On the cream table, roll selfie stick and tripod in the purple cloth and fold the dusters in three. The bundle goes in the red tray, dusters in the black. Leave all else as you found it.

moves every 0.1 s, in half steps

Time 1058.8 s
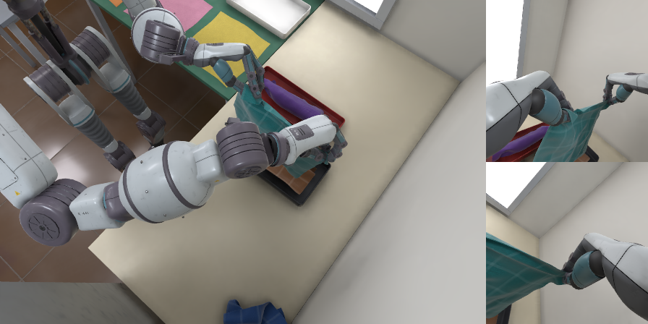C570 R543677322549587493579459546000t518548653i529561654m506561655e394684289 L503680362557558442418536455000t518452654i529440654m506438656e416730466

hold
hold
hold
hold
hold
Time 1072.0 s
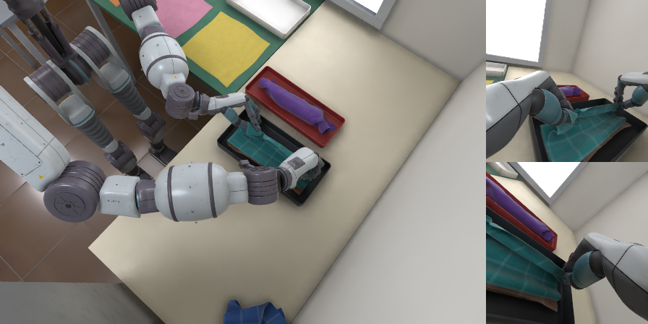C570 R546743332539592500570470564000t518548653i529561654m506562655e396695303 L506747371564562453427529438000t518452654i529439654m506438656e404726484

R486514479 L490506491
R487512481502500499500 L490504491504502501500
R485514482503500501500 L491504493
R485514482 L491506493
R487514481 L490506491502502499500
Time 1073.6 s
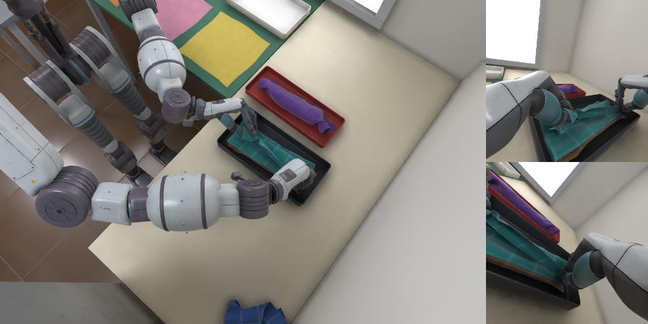C570 R541748326539592502570468564000t518548653i529561654m506562655e391697301 L503748367563563455425534443000t518452654i529439654m506438656e405727483

R513484512 L507492508511510494500
R513482512501500497500 L505492509511510494500
R513482512501500497500 L505492507511510494500
R513484512501500496500 L507494508511510494500
R513484512 L507494508510510492500
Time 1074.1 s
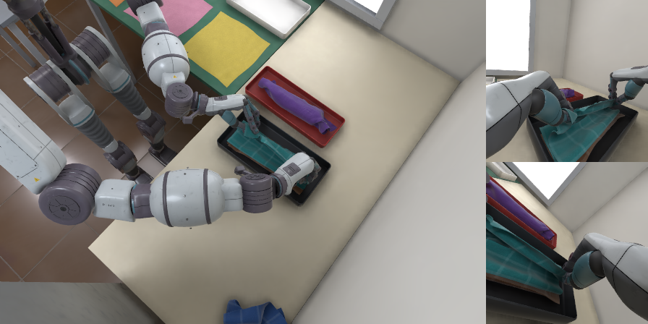C570 R544744329541591503570466563000t518548653i529561654m506562655e393697303 L504746369563564455423541451000t517452654i529440654m506438656e410725489

R511482513501500496500 L507492508510510492500
R512482515 L505492507511510494500
R511482513501500497500 L505492507511510494500
R513482512501500496500 L505494507511512494500
R513484512 L506494506510512492500
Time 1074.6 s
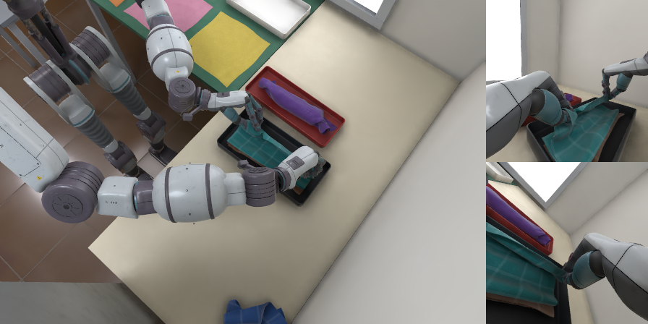C570 R547739333544590504569464563000t518548653i529561654m506562655e395696304 L506744371563564455422550463000t517452654i529440654m506438656e415722494

R512488515502500495500 L507496508511512494500
R513488512504500494500 L505496507513512493500e529484528
R510496511506502494500 L505498507513512493500e532482529
R510498511506500492500 L504500505514514493500
R510498511507500491500 L504500505515514495500
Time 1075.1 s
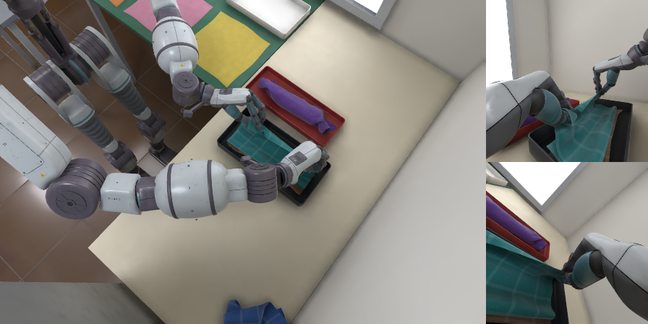C570 R550737337548587507567458561000t518548653i529561654m506562655e396698306 L508744372562565456422558477000t517452654i529440654m506438656e422718501

R513498512507500491500 L504500505515514495500
R511498513507500491500 L504500505513514495500
R511496513507500491500 L505498507514514493500
R510500511507500491500 L502500506514516493500
R511500513507500491500 L502500506515514495500
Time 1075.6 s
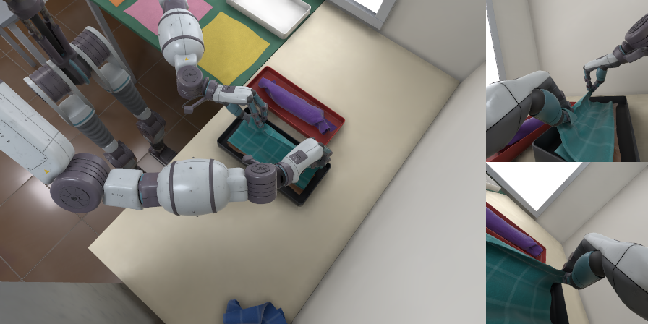C570 R553736340555583513564449558000t518548654i529561654m506561655e396700311 L509744374560567457424565494000t517452654i529440654m506438656e428713507

R511498513507500491500 L504500505515514495500
R512498511507500491500 L504500505515514495500
R506502506507500491500 L504502505511512496500
R501508504506500494500 L501502504508508497500
R496508495 L501504502506504500500
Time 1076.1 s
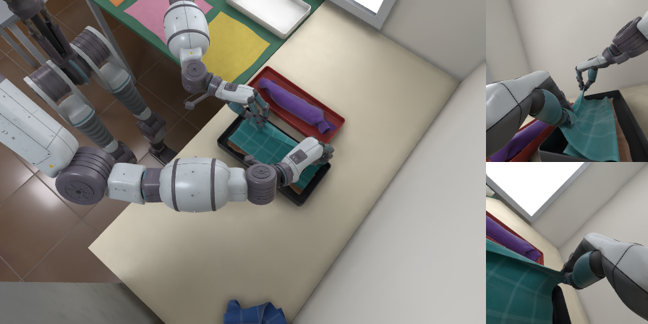C570 R555736342560578518560442555000t518548654i529561654m506561655e396703316 L510744375559569458427567508000t517452654i529440654m506437656e434709512

R492510490501500497500 L498504501e512494504
R488514485501500497500 L497506499
R488518485 L497506499501500502500
R491516486501500497500 L499504498501500502500
R489514487 L500504500
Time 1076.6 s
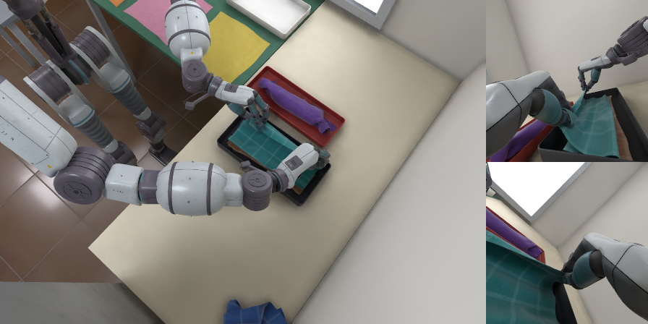C570 R553739340561577519559440554000t518548654i529561654m506561655e394706317 L510745375558570459426567511000t517452654i529440654m506437656e436708512

R489516487 L498508501501500502500
R490512484e490502495 L498506501501500502500
R488514485e491498493 L497504499
R486514484499500503500e491498486 L494504496501498502500
R485512482496500506500 L494502494
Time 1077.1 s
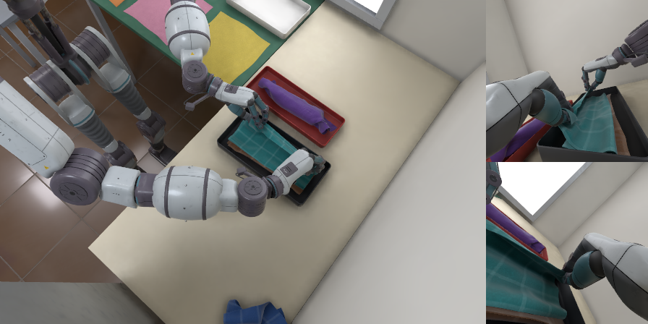C570 R550743336562576519559439554000t518548654i529561654m506561655e391706316 L510747374557571459426566511000t517452654i529440654m506437656e436709511

R485512482493500511500 L491502493499498503500
R487508481493498511500 L491500493499498503500
R487504481493498511500 L490500491499496503500
R484508480493498511500 L490502491499496503500
R484508480491498512500 L490502491
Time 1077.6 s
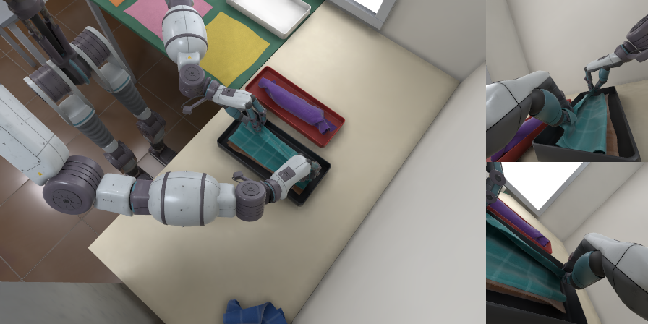C570 R546746332554583515563448557000t518548654i529561654m506561655e390703309 L507747372557572460424565508000t517452654i529440654m506437656e433711509

R484508480491498512500 L490502491498498501500
R487508481491500512500 L491500493496496501500
R488508485494500508500 L492502494
R492506488496500506500 L494500496499498503500
R495504491
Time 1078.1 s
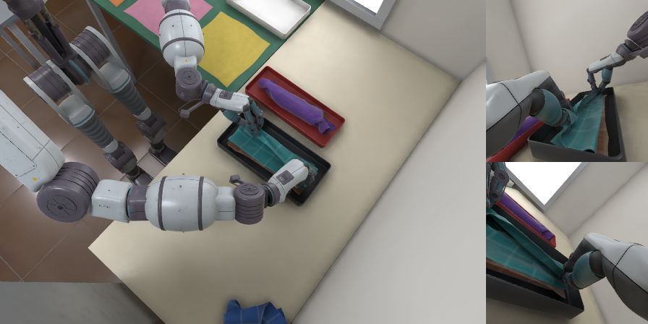C570 R542748328548587510567456560000t518548654i529561654m506561655e389701305 L505748370557572459423564505000t517452654i529440654m506437656e431713506

R498500494499500503500 L498498501
hold
R501498497
hold
hold
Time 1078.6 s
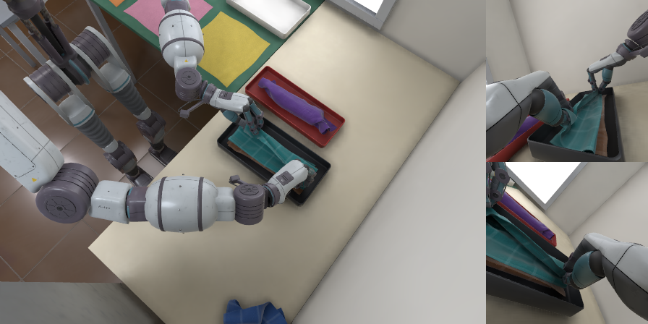C570 R542748327547588510567457561000t518548654i529561654m506561655e389700304 L505747369557572459423564505000t517452654i529440654m506437656e431714506

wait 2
R501500496496498501500 L498500501
R498500494495498504500 L495500498501498502500
R497500492492500507500 L492500494499496503500
R495500491491500510500 L491500493499496504500
R495500491491500510500 L493500492
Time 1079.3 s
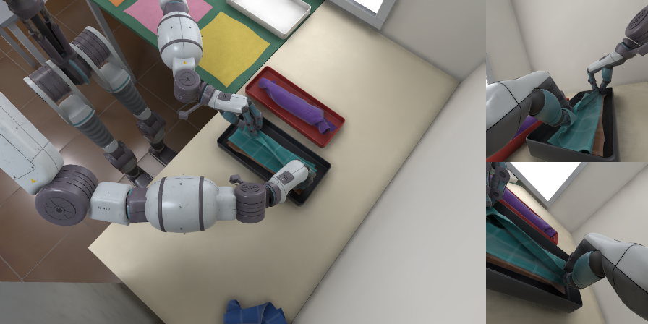C570 R541749326544590507568462562000t518548654i529561654m506562655e390699302 L504747369556572460422563504000t517452654i529440654m506437656e429715504

R497500492494500506500 L496498495499498503500t506477492
R501500497t505516495i500492497m501497498 Lt506483494i500507497m500504496
R504498501499500503500t504509498i500498499m500500499 L503498501t505489497i500502499m500502498
R504496501t503500499i500506500m500506499 L504496501t504499499i501493501m500496499
R505496502t503503499i500504500m500502499 L504494501t505496499i501491502m500499499
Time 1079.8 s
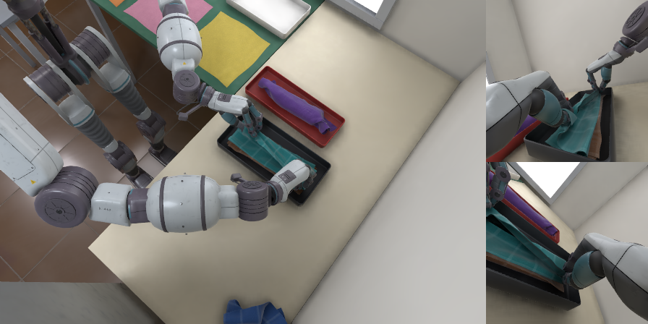C570 R541748326540592504570467564000t518548654i530562655m506563655e391697301 L504747367556573460421562502000t517452654i530440654m506436655e429716503

R503498503t504500499i500509500m500505499 L504494501t506498499i500490501m500497499e509496501
R504498505t504500500i500505499m500502500 L504494501t506496499i500489501m500499500e511496500
R503496503t503496500i500507498m500505500 L506496500t504501499i500488499m500496500
R503500503t500497501i500501500m500503501 L503500501t502501500i500495498m500499500
R503496501t499494501i500503501m500505501 L501496497t499505500i500499499m500496500
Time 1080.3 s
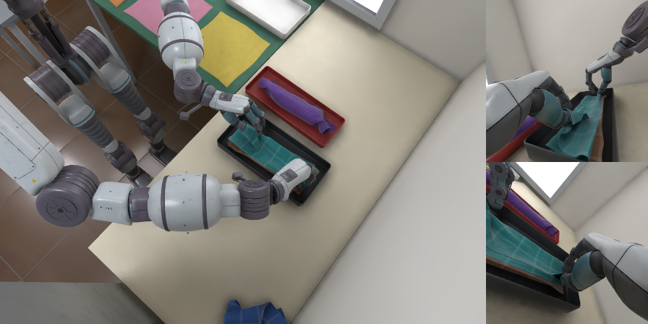C570 R542748326539592504570467564005t523546653i530573654m506570654e392696301 L505746368556573460421562503002t523451653i530425654m506432654e431715503

R503492501t499496500i500501501 L498494494t498505500i500502500m500496500
R500492500t499494500i500504500m500506500 L494498489t498507500i500498500m500493500
R497490499t499500500i500499500m500500499 L489498487t499504500i500500501m500497500
R497488497t500497500i500502500m500503500 L486498486t500505500i500496500m500495500
R499490496t500499500m500501500 L486498486t500503500i500498500m500498500
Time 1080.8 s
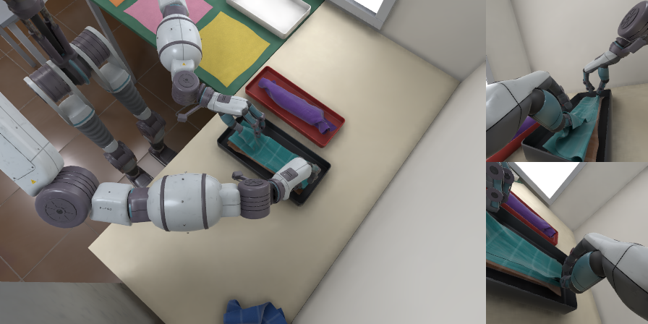C570 R542745326540592504570467564013t521541654i530574655m506575654e391696300 L504745365556573460421562502013t521459653i530425655m506425654e429716501

R499490496t500495500i500505500m500505500 L486500486t500505500i500495500m500495500
R499490496t500499500i500501500m500501500 L488498485t500502500i500498500m500498500
R497488497t500497500i500503500m500503500 L488498485t500504500i500496500m500495500
R497488497t500499500i500501500m500501500 L488496485t500502500i500498500m500498500
R496486495t500496500i500505500m500504500 L486494490t500505500i500495500m500496500e499504492
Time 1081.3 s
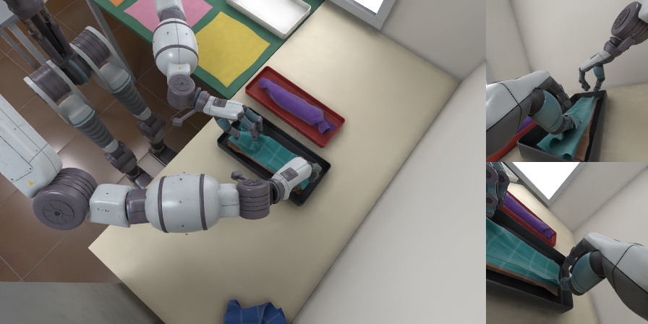C570 R541743325540592504570467564021t521537654i530579655m506579655e391695299 L500745361556573460421562503024t521464653i530420654m506419654e427719498

R495482493t500499500i500501500m500501500 L485488495t500502500i500498500m500498500
R495478491t500496500i500504500m500503500 L483482500t500504500i500497500m500497500
R495474491t500499500i500501500m500501500 L481478500
R493472492t500496500i500504500m500504500e493488479 L480474503i500498500m500498500
R492472490t500499500i500501500m500501500 L480474505t500502500i500498500m500498500
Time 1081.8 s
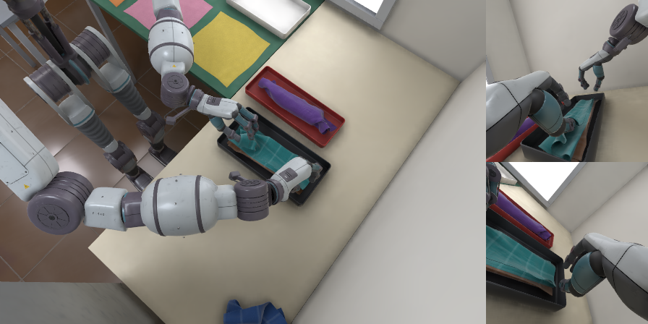C570 R540738323540592504570467564028t521534653i530582655m506582655e389694296 L497741361556573460421562503032t521468653i530416655m506416654e426719498

R492472490t500496500i500503500m500504500 L482470504t500502500i500498500m500498500
R492472490t500499500i500501500m500501500 L487468505i500498500m500498500
R493470492t500497500i500503500m500503500 L491462505t500503500i500497500m500497500e505496502
R495470491t501499500i500501500m500501500 L492460507i500498500m500498500e508496504
R495470491t501497500i500503500m500502500 L493458505t501504500i500497500m500497500e505498502
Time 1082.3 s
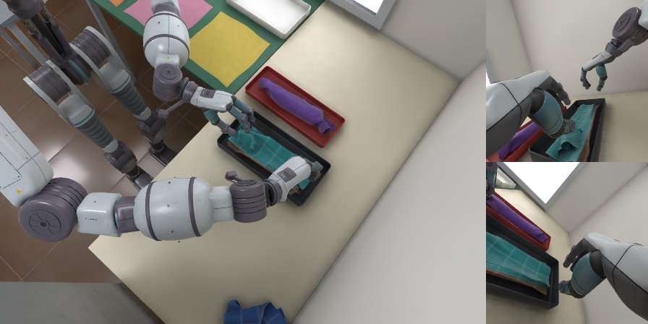C570 R538731321540592504570467564035t521531653i530586655m506586655e387691292 L493733362556573460421562502038t521471653i530412655m506412654e426718500

R493472492t500499500i500501500 L493460505e503498501
R495476491t500498500i500502500m500502500 L495466504i500498500m500498500e503498501
R496482495 L495474504e503498501
L497490503m500499500
hold
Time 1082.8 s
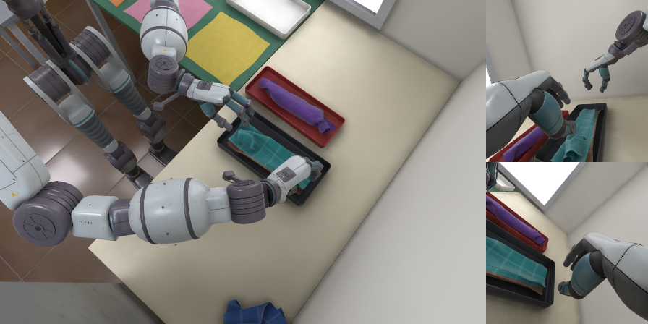C570 R537725320540592504570467564040t521528653i530588655m505588655e386690289 L491724363556573460421562503044t522474653i530410655m506410654e426718500

hold
R500500500
hold
hold
hold
R498500501
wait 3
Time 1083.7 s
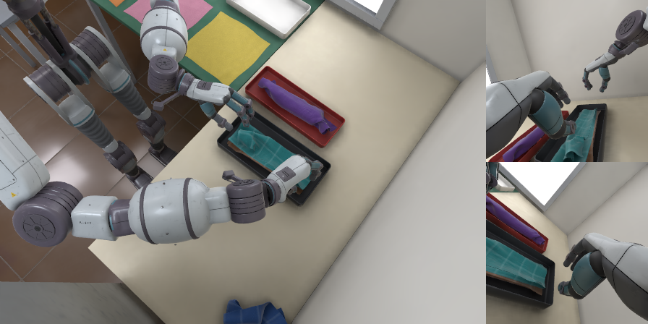C570 R536724320540592504570467564040t521528653i530588655m505588655e386690289 L491724363556573460421562503044t522474653i530410655m506409654e426718500

R494500506501496502500 L503500508
R484498514499492504500 L505500520503500501500
R472496523500488506500 L509500533503502501500
R464496530501484508500t500499500 L510500541503502501500
R461496533501482508500 L512500545503502501500e518466551
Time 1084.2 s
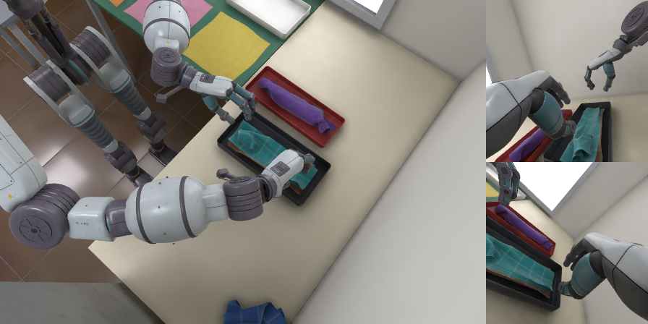C570 R530724325535593507565470570040t521528653i530588655m505588655e385689288 L493724370555574460421561504044t522474653i530410655m506409654e427714506

R461496533501482510500 L512500545501502504500
R461496533503482509500 L514500546503502503500
R461500533503480509500i500501500m500501500 L513504544503502503500
R461498533501480510500 L512502545503502501500
R461494533501482510500 L513500544503502501500e519458548
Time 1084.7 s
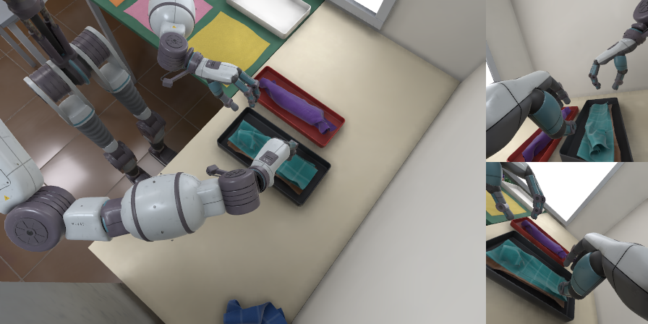C570 R520723333526596513555474579042t521527653i530589655m505589655e383688286 L496725381552576461420559507044t522474653i530410655m506409654e431705519

R461500535501482510500 L511502543503502501500e521456548
R465508538501482508500t500499500 L511502538503502501500
R469512543499480509500 L509504533503502501500
R467518545499480509500 L511504530503502501500
R468524547498480507500 L509508531503502503500
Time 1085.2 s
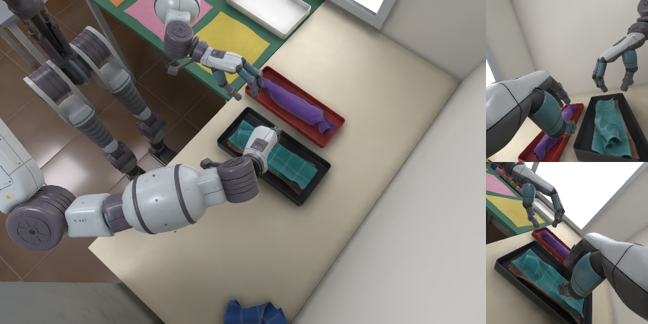C570 R510727344517597516543478588042t521527653i530589655m505589655e384689287 L499726390550577461419558510044t522474653i530410655m506409654e435695529

R468522547498482507500 L511506530503502503500
R466522548496480508500e508498506 L509506531503502503500
R466522548496480508500t500499500i500501500m500501500 L509504531503502501500
R468520547498480507500 L509506531503502501500e516460528
R469522549498482507500 L511508530503502503500
